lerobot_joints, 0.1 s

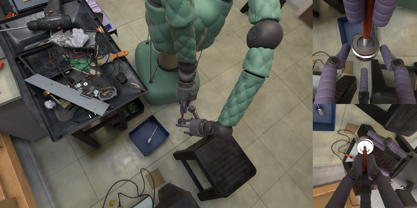R joints 0 24 82 70 -148 36 155, 478 -97 480, 56 -3 -83, 20 97 10, 9. L joints -8 97 2 46 3 56 54, 538 -94 415, -35 -31 -88, -69 72 2, 58. Torso joints 16. Camera 702 -365 1251, -34 18 -92, 22 97 10
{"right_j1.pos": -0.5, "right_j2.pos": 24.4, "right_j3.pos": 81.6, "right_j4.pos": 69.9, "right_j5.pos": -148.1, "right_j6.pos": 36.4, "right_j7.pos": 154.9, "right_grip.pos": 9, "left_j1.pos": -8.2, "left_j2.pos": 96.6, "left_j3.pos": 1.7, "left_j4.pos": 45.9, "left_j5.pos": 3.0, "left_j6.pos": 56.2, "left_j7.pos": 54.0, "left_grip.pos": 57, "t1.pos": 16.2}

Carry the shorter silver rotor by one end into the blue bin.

{"right_j1.pos": -0.6, "right_j2.pos": 24.1, "right_j3.pos": 81.7, "right_j4.pos": 70.1, "right_j5.pos": -148.1, "right_j6.pos": 36.6, "right_j7.pos": 155.1, "right_grip.pos": 0, "left_j1.pos": -8.1, "left_j2.pos": 95.0, "left_j3.pos": 1.8, "left_j4.pos": 46.9, "left_j5.pos": 2.9, "left_j6.pos": 56.7, "left_j7.pos": 54.0, "left_grip.pos": 57, "t1.pos": 16.3}
